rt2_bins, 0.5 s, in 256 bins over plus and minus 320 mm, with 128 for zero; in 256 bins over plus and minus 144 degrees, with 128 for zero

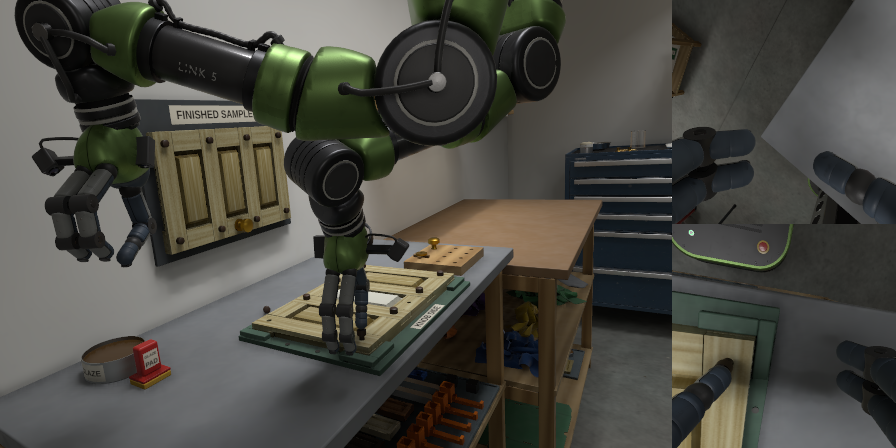R 329 190 55, -2 8 -100, -26 96 9, 74, tips 0 -47 145, 12 45 147, -12 45 147. L 452 439 212, -18 33 -93, 44 -81 -38, 36, tips 0 27 129, 12 -26 130, -12 -26 131. Base. Camera 3 678 320, 56 -81 -19, -83 -55 -9

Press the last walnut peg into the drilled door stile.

0 127 126 118 126 127 128 107 128 128 128 128 128 128 128 128 128 128 128 128 128 128 128 182 128 128 128 128 128 128 128 128 128 128 128 128
